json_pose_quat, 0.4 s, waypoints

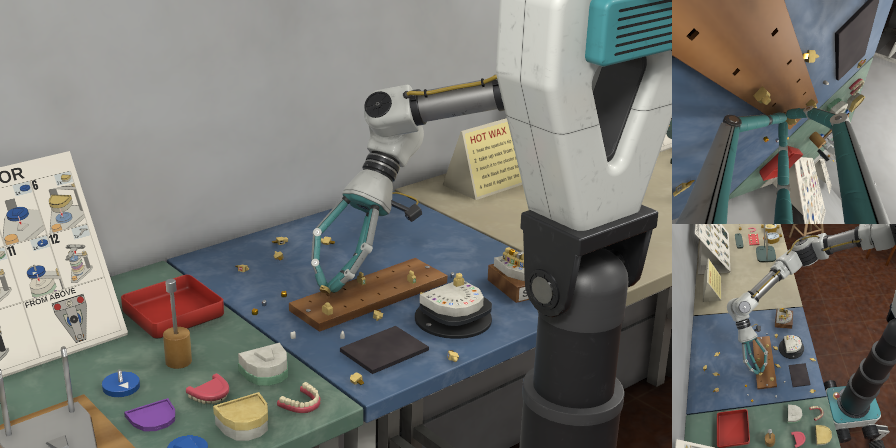R 552 -22 30, -23 65 -72, -30 66 69, 3, tips 0 -2 198, 10 5 198, -10 4 198. Base. Camera -753 878 869, 74 -52 -42, -58 -82 -1
{"arm": {"position": [0.552, -0.022, 0.030], "rotation": [0.051, 0.185, -0.910, -0.367], "gripper": 0.003, "thumb": [0.000, -0.002, 0.198], "index": [0.010, 0.005, 0.198], "middle": [-0.010, 0.004, 0.198]}, "base": [0.000, 0.000, 0.000]}

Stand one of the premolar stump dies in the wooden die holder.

{"arm": {"position": [0.551, -0.022, 0.027], "gripper": 0.000, "thumb": [0.000, 0.002, 0.196], "index": [0.001, 0.001, 0.195], "middle": [-0.001, 0.000, 0.196]}}
